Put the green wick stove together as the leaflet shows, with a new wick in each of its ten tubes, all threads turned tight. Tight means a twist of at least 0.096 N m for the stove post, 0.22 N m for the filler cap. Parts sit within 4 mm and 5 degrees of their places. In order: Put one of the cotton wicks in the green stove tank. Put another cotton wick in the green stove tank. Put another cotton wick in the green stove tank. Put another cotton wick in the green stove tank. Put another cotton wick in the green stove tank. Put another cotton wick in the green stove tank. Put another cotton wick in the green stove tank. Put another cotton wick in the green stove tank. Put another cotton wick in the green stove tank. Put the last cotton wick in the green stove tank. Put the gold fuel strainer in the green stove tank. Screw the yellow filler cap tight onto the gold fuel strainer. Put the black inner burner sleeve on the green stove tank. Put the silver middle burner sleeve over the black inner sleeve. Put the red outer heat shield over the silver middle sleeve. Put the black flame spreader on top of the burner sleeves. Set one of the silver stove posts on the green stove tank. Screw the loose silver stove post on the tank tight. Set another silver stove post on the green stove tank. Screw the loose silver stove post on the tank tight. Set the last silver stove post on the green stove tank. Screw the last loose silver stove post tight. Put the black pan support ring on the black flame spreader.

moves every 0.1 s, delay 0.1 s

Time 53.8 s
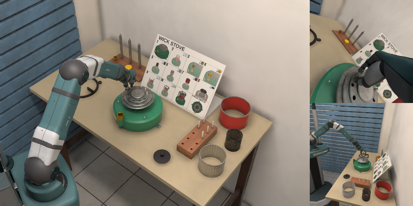C545 R475813599503600506542494591009t515530625i516564626m506543570e435711504

R500498500m500500502
R500490500
R501481499m500500502
R507474495500501500500m500500502
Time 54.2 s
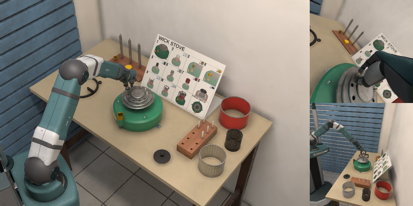C545 R475810599503600506542494591007t515531624i515563626m506543572e435709502

R516474489500503500500m500500502
R529482480500506500500
R541492473500508500500
R548501468500510500500
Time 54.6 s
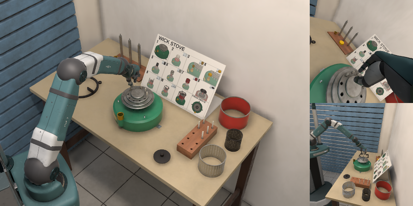C545 R483802593503600506547493588007t515531624i515563626m506543573e437705496

R550507467500510500500
R549511467499510500500
R549513467499510500500
R550513467500510500500
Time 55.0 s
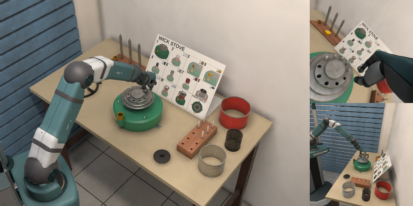C545 R503805580503600505559494580007t515531624i515563625m506543574e445706493

R550514466500510500500
R550514466500510500500
R550514466500510499500
R549514466500509499500
